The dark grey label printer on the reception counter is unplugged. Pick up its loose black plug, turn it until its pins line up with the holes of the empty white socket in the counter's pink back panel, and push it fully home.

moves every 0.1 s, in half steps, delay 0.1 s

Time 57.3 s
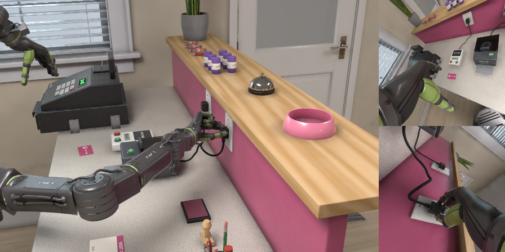C522 R523626548594513532471480594014t517530624i525570627m506548620r490543556l478542551e443623447 L379581558500600501446501416096t515512623i521394624m504394625r487393622l472396602e297561561

Rt499491500i499509499m501518503r500499502l500499501
Rt498478499i499517498m501532504r500500504l500500503
Rt498476499i499515498m500532504r500499504l500499504
Rt499485500i500509499r500498506l501497504
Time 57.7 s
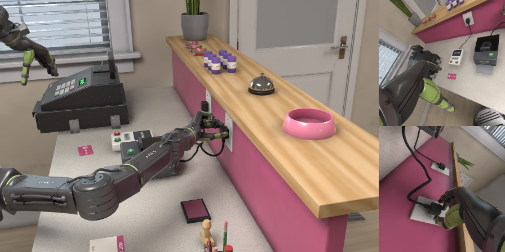C522 R522626548594513532471480594038t517520624i524579626m506566623r490542558l478541552e443622447 L379581559500600500446500416096t515512623i521394624m504394625r487393622l472396602e297561561

Rt499495500m500509501r500498505l501498505
Rm500503500r500500503
Rt500501500m500502500r500500502
Rr500500502l500500502
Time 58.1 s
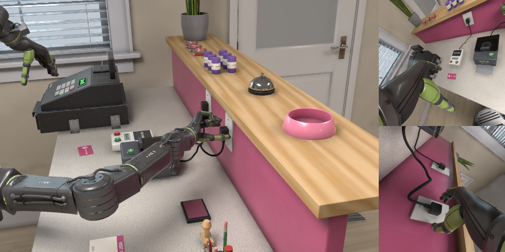C522 R523626548594513532471480594068t515505624i524589625m506587625r490541564l479539558e443622447 L379581558500600500446500416096t515512623i521394624m504394625r487393622l472396602e297561561

hold
Ri500499500
R492496498
R480496496
R467494493
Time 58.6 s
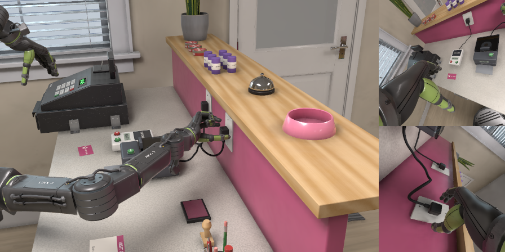C522 R522626548594513531471480594068t515505624i524588625m506588625r490541566l478539560e443622447 L379581558500600500446500416096t515512623i521394624m504394625r487393622l472396602e297561561

R453490491
R443484488
R437480486
R439476489
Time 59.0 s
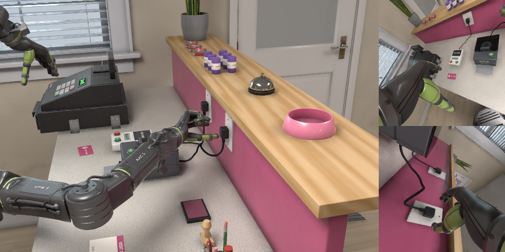C522 R511624545594513532471480594068t515505624i524588625m506588625r490541566l478539560e441624441 L379581558500600500446500416096t515512623i521394624m504394625r487393622l472396602e297561561

R444472491
R457472492
R470476496
R482482499
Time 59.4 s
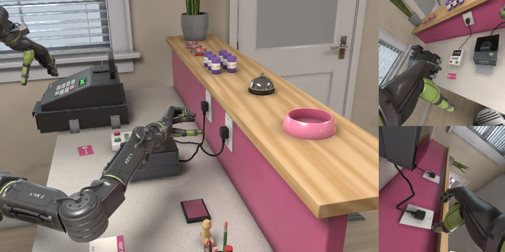C522 R501618543594513532471480594068t515505624i524588625m506588625r490541566l478539560e439628436 L379581558500600500446500416096t515512623i521394624m504394625r487393622l472396602e297561561

R490490499
hold
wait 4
R498500501
hold
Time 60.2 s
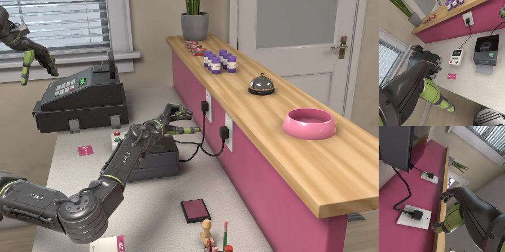C522 R499617543594513532471480594068t515505624i524588625m506588625r490541566l478539560e439628435 L379581558500600501446501416096t515512623i521394624m504394625r487393622l472396602e297561561

hold
hold
hold
hold
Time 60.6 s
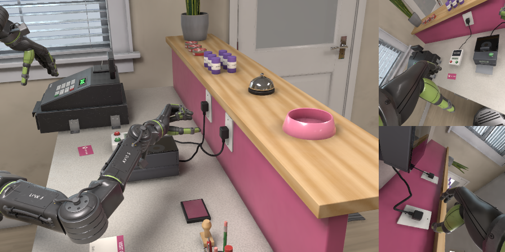C522 R499617543594513532471480594068t515505624i524588625m506588625r490541566l478539560e439628435 L379581558500600501446501416096t515512623i521394624m504394625r487393622l472396602e297561561

hold
hold
hold
hold
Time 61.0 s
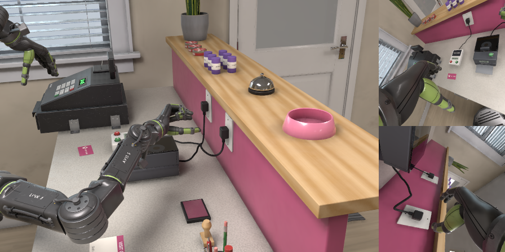C522 R499617543594513532471480594068t515505624i524588625m506588625r490541566l478539560e439628435 L379581558500600501446501416096t515512623i521394624m504394625r487393622l472396602e297561561

done
